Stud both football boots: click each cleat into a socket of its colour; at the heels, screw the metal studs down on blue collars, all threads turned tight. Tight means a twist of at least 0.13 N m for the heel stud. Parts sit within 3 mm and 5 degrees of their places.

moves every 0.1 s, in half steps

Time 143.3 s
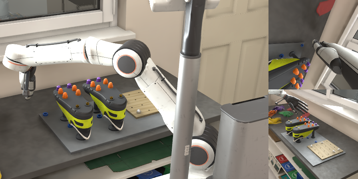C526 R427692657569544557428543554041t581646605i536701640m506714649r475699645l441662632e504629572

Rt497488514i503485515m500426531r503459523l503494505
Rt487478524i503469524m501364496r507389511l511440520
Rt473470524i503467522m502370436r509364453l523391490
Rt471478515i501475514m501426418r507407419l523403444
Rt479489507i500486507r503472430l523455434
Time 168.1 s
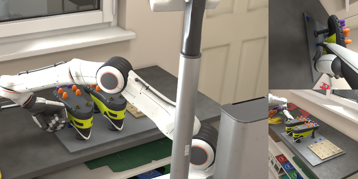C526 R435738622542585468544511589000t538619624i538704638m508558591r486554583l468553577e491646578

R505522496
R504518498
Ri503500500
Ri506500498
Ri509501497
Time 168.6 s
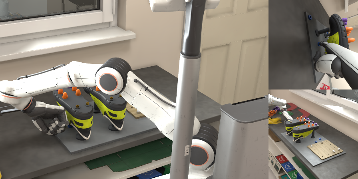C526 R435740622543586471544509590000t538619624i537706635m508558591r486554583l468553577e490646577

Ri510499499
R501502498i510496504
R497502490i506493508
R494504478i503495507
R494504462i500495507
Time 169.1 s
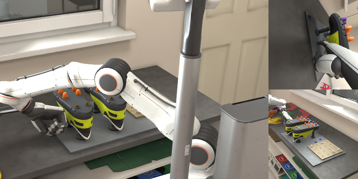C526 R434741621542586471545508589000t538619624i542707633m508558591r486554583l468553577e490647576

R497504449i497496507
R506504444i495494508
R516502444i494491511
R523500447i496489513
R527502445i500489512
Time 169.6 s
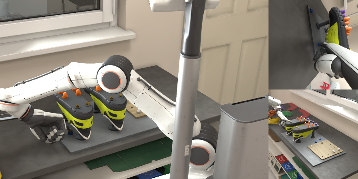C526 R436741608543586471543508590000t538619624i534705636m508558591r486554583l468553577e492642570

R523502444i505492508
R517502440i510496504
R520504442i513496503
R526504444i513494504
R528504451i509493507
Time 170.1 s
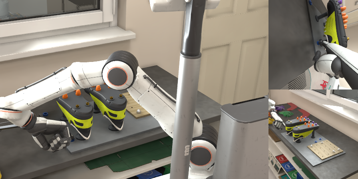C526 R441740593542586473543507590000t538619624i545707632m508558591r486554583l468553577e495635564

R527504455i502489512
R524504463i493492510
R518500471i486492510
R511476483i486493509
R505450496i487494507
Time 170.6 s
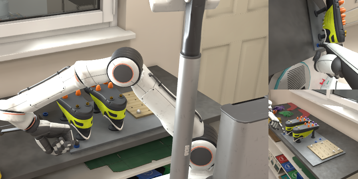C526 R445737586543586471543509590000t538619624i531700642m508558591r486554583l468553577e499631561

R502450501i496499501
R503468500i505503497
R502486497i509504495
Ri508504496
hold
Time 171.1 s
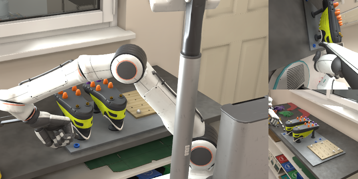C526 R445731585542585469544511589000t538619624i537704638m508558591r486554583l468553577e502628561

hold
R503488500
R504478498
R504474498
R501478498
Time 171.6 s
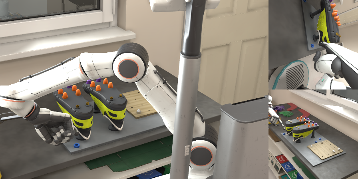C526 R445727585542585469544511589000t538619624i538704638m508558591r486554583l468553577e503627561

R501488498
hold
hold
hold
Rt499498503i499497503
Rt496482524i494486515m500500502r500500501
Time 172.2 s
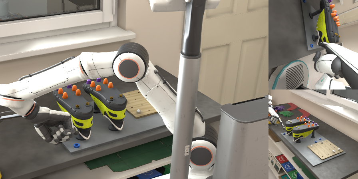C526 R445726585542585469544511589000t538617626i537702640m508558591r486554583l468553577e503627561

Rt490439551i489474524m501501507r500500502l501500502
Rt487401550i486454532m501502510r500502507l501501504
Rt488391526i490464522m501502509r500501506l502501504
Rt493426503i495473513m500503507l502500503
Rt497462494r500500502l501500502
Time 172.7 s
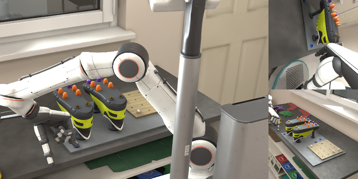C526 R445726585542585469544511589092t523493678i522652675m509561604r486555590l470554582e503627561

Rm500502503r500501502
Rt499495498m500501501r500501502l500501501
R503498502502502501500t499508501i500494502r500502503l500502502
R504498505503506502500t499513501i500489502
R505498509506510502500t500515501i500489502
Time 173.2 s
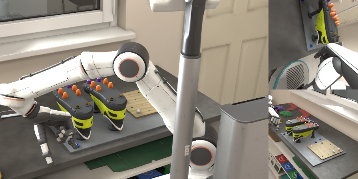C526 R445726586541586469546510588088t521493677i522642678m509562605r486557593l469556584e503627561

R507498511506512502500t500512500i500489500
R507498511508512503500t500512500i500490500l501500500
R507498513510514503500t500513500i500490500
R509500515510516503500t500513500i500490500
R508502516510518503500t500510500i500490500
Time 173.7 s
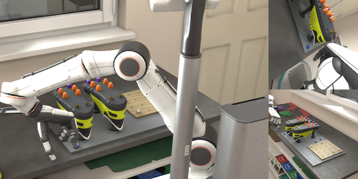C526 R446727590534590471558504581056t521516677i522623679m509562605r486557594l470556585e504626562

R508500516512518504500t500509496i500490500
R508500516513520503500t500508490i500490495
R509500515512518501500t501509483i500489489
R508502516510518503500t500505487i501488481
R511500516512518504500t501504491i502489484
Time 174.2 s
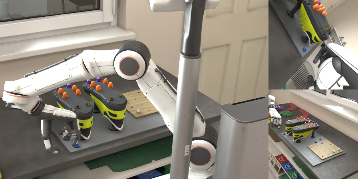C526 R447728594526593476571498570032t522529660i523603662m509562605r486557594l470556585e504627564

R509500517512518504500t502507494i502490490
R508500516510520503500t502513495i501490497
R508502516510520503500t500505496i500499498
R509502515513518503500t500510496i501493496m500500497r500501497l500500497
R509502515513518503500t500496500i501497500m500500501r499500500l500499500
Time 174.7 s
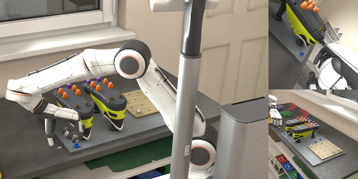C526 R449728599520597483583493556015t524541653i525592654m509562604r486557592l470556583e505627566

R508502516510518503500t501501501m500500501r500500501l500500501
R508502516510518503500i500500501
R508502516512518504500t501513496i501489495m500500497r500501498l501501498
R506502515512518504500t500502500i499500500m500500501r499500500l501500500
R508502516510518503500t500504499i500497500m500500499r500500499l500500499
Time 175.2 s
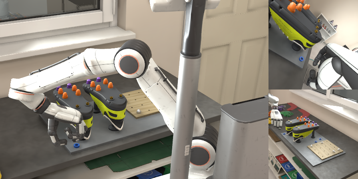C526 R450730604514599490591491540008t525545653i525588655m509561604r486557593l470556584e505627567

R508502516510520503500t500496502i499505503m500501502r500500501l500499501
R509502515512520504500
R507502513512518504500m500500501r500500501
R509504515510518503500
R508504516512518501500
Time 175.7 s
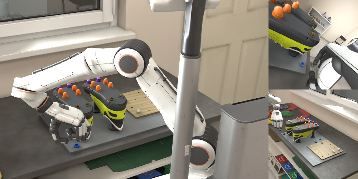C526 R452731609510599499597490521013t525543654i525591657m509562605r486557594l470555584e505627570

R508504516513518503500
R506504515512518504500
R506504515512518504500
R506504515510518503500
R507504513510518503500
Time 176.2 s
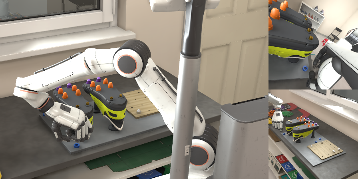C526 R453732613508599508599491505013t525542654i525591657m509562605r486557594l470555585e504629572

R507504513510518503500
R507506513510516503500
R506506512509514505500
R505506509508514503500
R505506506508512503500
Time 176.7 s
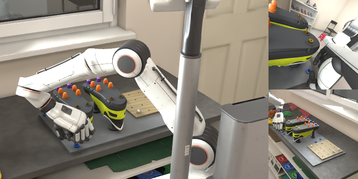C526 R454735617507598516599495488013t525542654i525591657m509562605r486557594l470555585e504629573

R505508504506508502500
R503510502
R503514502502502501500
R503516502
R503510502
